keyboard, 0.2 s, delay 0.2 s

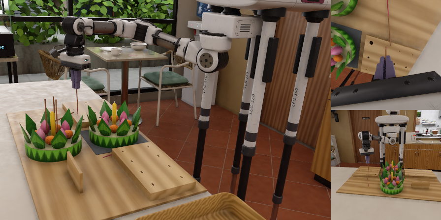R -319 364 1226, 1 100 0, -86 1 51, 3. Base. Camera 517, 2 34 94, 100 -6 0

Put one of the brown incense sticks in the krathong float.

> d1 r30 s1 x3
